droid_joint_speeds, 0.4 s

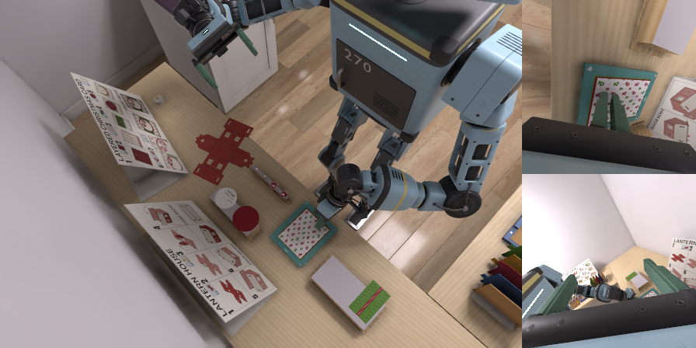R joints 49 48 -8 117 -60 62 -11, 403 -183 1308, 19 98 -7, 92 -21 -33, 110. L joints 25 25 -47 113 6 -86 -39, 417 138 838, 50 0 -87, 87 0 50, 6. Torso joints 514. Camera 705 331 1974, -22 -36 -91, -73 68 -10

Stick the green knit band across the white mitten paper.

[0.00, 0.00, 0.00, 0.00, 0.00, 0.00, 0.00, 0.00, -0.05, 0.06, 0.33, 0.23, 0.16, -0.21, 0.26, 0.38, 0.000]
